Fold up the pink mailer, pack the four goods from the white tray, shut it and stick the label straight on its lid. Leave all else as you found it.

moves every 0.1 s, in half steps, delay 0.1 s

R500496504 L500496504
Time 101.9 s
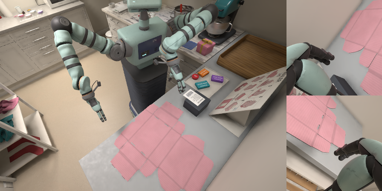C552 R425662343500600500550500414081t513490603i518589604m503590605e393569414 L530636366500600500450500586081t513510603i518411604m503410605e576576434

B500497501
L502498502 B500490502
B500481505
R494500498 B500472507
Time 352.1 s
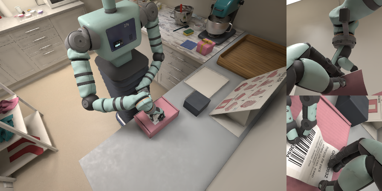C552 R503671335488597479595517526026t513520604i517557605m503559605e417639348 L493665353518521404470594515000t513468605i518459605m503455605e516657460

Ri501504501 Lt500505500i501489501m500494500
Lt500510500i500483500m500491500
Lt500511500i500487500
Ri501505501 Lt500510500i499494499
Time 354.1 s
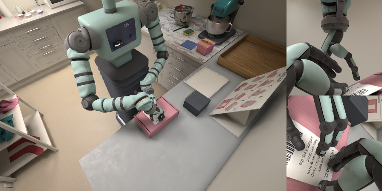C552 R503671335488597480595517526026t513520604i517557605m503559605e417639348 L498667348504551414463581546020t512477604i518445605m503445605e524655461

L510518491508500506500
Ri501510501 L506512497503500503500
L501504501t499504501
L494502511t498506502
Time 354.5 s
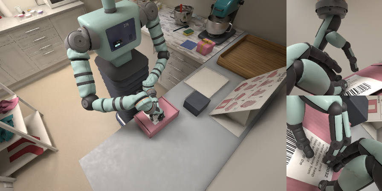C552 R503671335488597479595517526026t513520604i517558605m503559605e417639348 L501670345500558418459575553015t514472603i518445605m503445605e525654458

L485502522t498507502
Ri501510501 L477502531t498509502
L471500540t498513502i500497500m500498500
Ri501511501 L465486551496500496500t498517501i500494500m500494500
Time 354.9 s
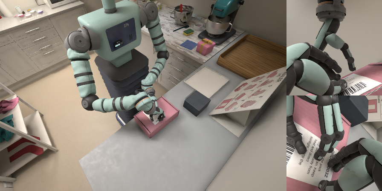C552 R503671335488597480595517527026t513520604i518558605m503559605e417639348 L498671348499558418459574553015t513472604i518445605m503445605e524655461

L459476556490500492500t499518501i500494500
L461492549485498489500t499514500
Ri501511502 L464518538482498486500t500509500
L472538520485500489500t500506500
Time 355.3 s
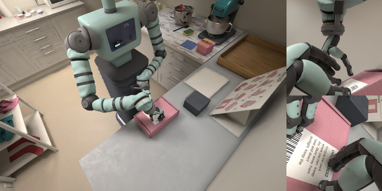C552 R503671335488597479595517526027t513520604i518559605m503559605e417639348 L490668359503553415463580548034t512485605i518439605m503439605e519658470

L484542503489502494500t501495500
L492536497493502495500t501492500
R497506503 L495526497495500497500
R484506503 L499514499
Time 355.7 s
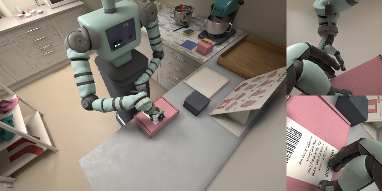C552 R502671335488597479595517526027t513520604i518559606m503559605e417639348 L486677360506545411469586541036t512487605i518439605m503439605e516659469

R467508508 Lt500498500
R456510526i502507500
R452512543i503502500 L500500500501500499500i500501500m500502500
R452512551i503498500
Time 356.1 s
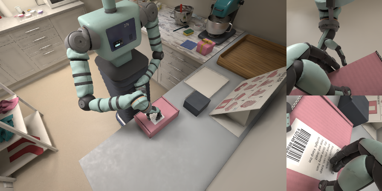C552 R497670338489597479595516526031t513520604i517568606m503559605e411640349 L485679360506543410469587539034t513483605i518438605m504437605e515659467

R455512551i503496500 Li500502500m500503500
R470512554i502494500
R492510551i502494500e499516520 Lm500504500
R518508529i502496500e526512511
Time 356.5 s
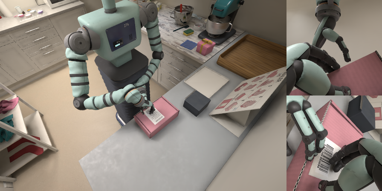C552 R489671349489597479595516526029t513519604i518563606m503559605e403643352 L485679360506543410470587539034t513483605i518438606m504437605e515659467

R539504505e543502499
R545502478e547492490 Li500503499m500504499
R545500457i501506502e542486487 Lm500505499
R543500446i501508502e540484485
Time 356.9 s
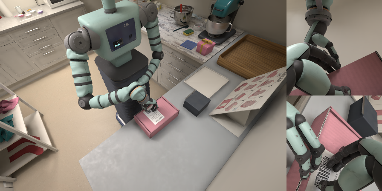C552 R496672350488597480595518526024t513519604i519553604m503559605e410643352 L485678360507543410470587539033t513483605i518438606m504437606e515659467

R541498447i501509502e539484486
R534500454i500510502 Lm499505499
R525500464i500511502 Lm499506499
R514502479
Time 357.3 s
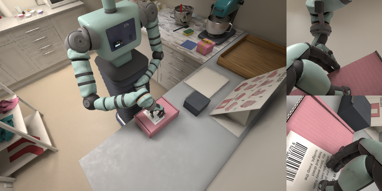C552 R504671340487597480595518527024t513520604i519554605m503559605e419640349 L485678360507543410470587539033t513483605i518438605m503437606e515659467

Ri499511501 Lm500506498
Ri499512501 L501500501m500507498
Lm501507498
R500500497i498512502
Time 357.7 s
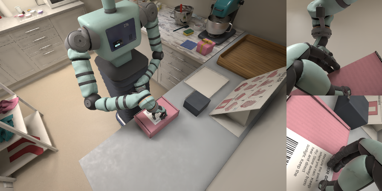C552 R506671338488597480595518527025t513520604i518557605m503559605e420639348 L485678360506543410470587539033t513483605i518439605m503437606e515659467

R500488497 Li500502500
R499472496t500497500i499514501m500504500 L500498503m500507498
R481456488t500491500i500511499m500509500 L498486504
R459446478t500487500i501506499m500513500 L497472511t500502500i500499500m500504498
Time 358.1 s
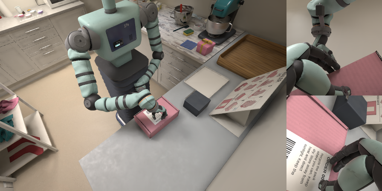C552 R506668337487597479595518527032t513519604i517568606m503559605e420638347 L485678360506543410470587539032t513483605i518439605m504438605e515659468

R438448467i501501499 L505460533t500508499i500491500m500495499e519498534
R426454462 L517452555t500510500i500488500m500487501
R423458459e437478481 L529454568m500487501
R427460458i500499500e441478486 L536458573m500492501
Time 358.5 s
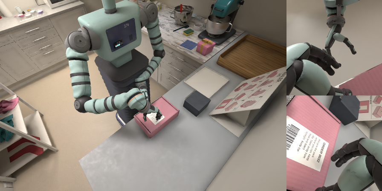C552 R494658330488597479595518526052t513507604i518573605m503572605e410632342 L487671366506544410470586540042t513489604i518432605m503436604e519659475

R438468464 L537458574
R453474472 L536460573
R474484486 L531466564
R492492497 L523472549
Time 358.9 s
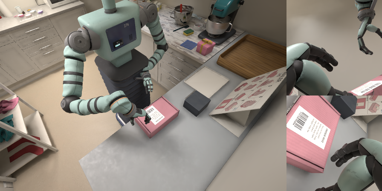C552 R480651321488597479595518527053t513506604i518572605m503572605e398628339 L495662382506544410470586540053t513493605i518428605m503429605e527655492

L513484526
L505494509
hold
R499498501
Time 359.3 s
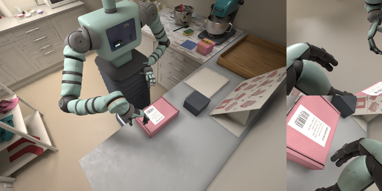C552 R479650321487597479595518526053t513506604i518572605m503572605e397627339 L498659389506544410470586540053t513494605i518428605m503429605e530653498

hold
hold
hold
L497498503
hold
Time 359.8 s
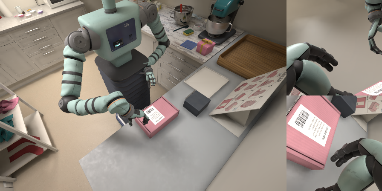C552 R479651321487597479595518526053t513506604i518572605m503572605e397627339 L498659389506544410470587540053t513494605i518428605m503429605e530653498

hold
hold
L500496503
hold
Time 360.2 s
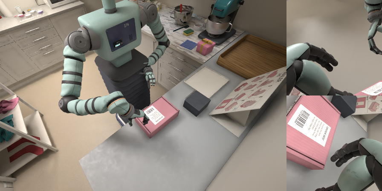C552 R479651321487597479595518526053t513506604i518572605m503572605e397627339 L498659389506544410470587540053t513494605i518428605m503429605e530653498

hold
hold
hold
hold
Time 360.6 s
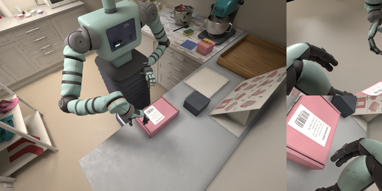C552 R479651321487597479595518526053t513506604i518572605m503572605e397627339 L498659389506544410470587540053t513494605i518428605m503429605e530653498

done
